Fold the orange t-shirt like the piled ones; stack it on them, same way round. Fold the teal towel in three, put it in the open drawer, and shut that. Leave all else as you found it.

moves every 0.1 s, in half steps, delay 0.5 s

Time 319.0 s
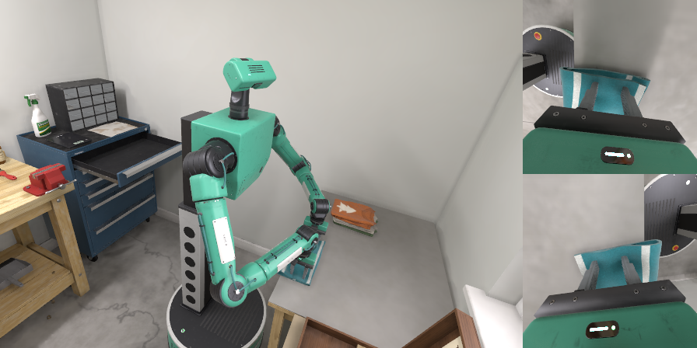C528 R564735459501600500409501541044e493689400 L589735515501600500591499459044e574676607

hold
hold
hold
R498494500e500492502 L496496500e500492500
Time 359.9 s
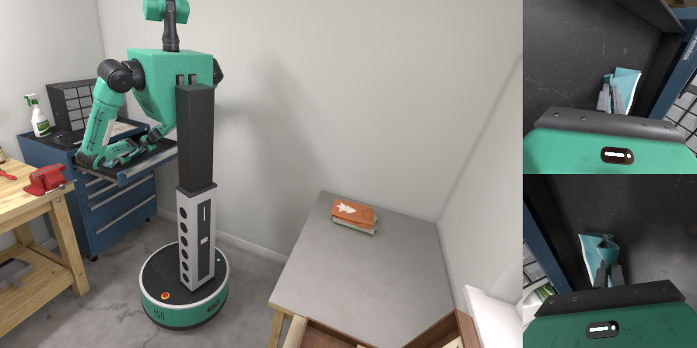C528 R310718698438573528566568470007e414624712 L287718644438573528433432530005e320655538

R500498498
hold
L500498498
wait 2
R508498496498500496500 L506498496500500498500
R514498493498498494500e494488508 L510498495498500496500
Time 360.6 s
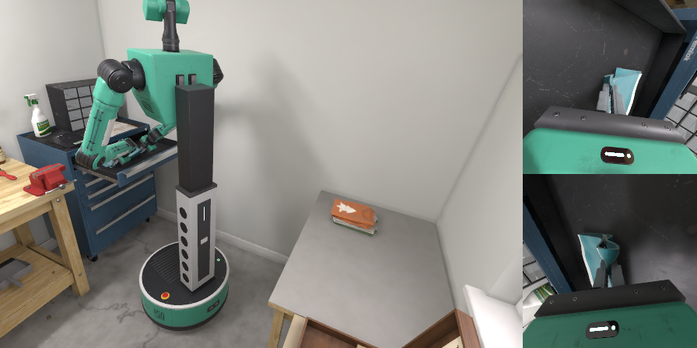C528 R310718698438573528566568470007e414624712 L287718644438573527433432530005e320655538

R519498491496498494500e496486508 L512498493498500494500
R521498489496500492500e498488508 L512498493498500494500
R523500489496500492500e498490508 L514500493496500492500
R523502489496500492500 L514502493496500492500
R519504491496500492500 L512506495496500492500
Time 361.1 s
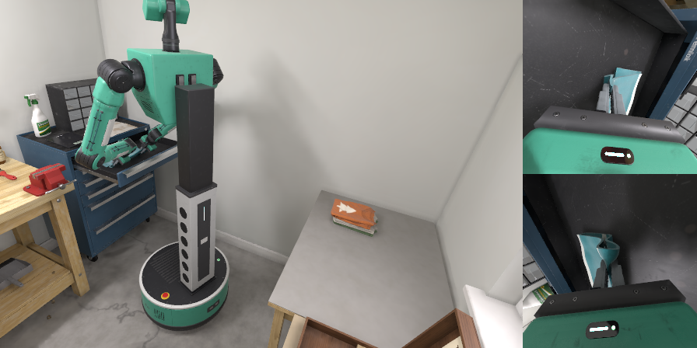C528 R311718697439574528568567470007e413624712 L287718643438574527433433530005e320655538

R514508493496500492500 L512510495496500492500
R510510495496500492500 L508510494496500494500e494496506
R508508494498500494500 L506508494498500494500
R506504496498500496500 L504504496
